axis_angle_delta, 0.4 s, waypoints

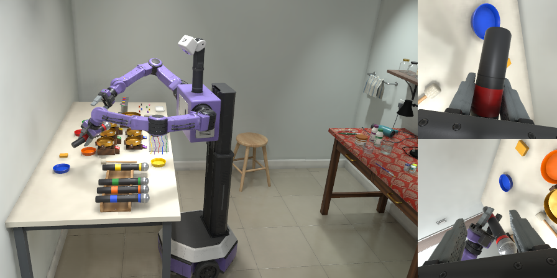R 601 -154 270, 65 59 -47, -39 -28 -88, 68. L 683 39 161, 42 -38 -82, 56 -61 56, 38. Base. Camera 678 2041 1025, -30 -87 -39, -95 31 6

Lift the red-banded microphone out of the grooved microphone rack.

right position: -1.2 1.3 0.0; rotation: -0.53 0.65 0.54 0.1
left position: 4.4 -6.3 -0.3; rotation: -0.72 0.28 0.63 19.2; gripper: 0.0
base: 0.0 0.0 0.0
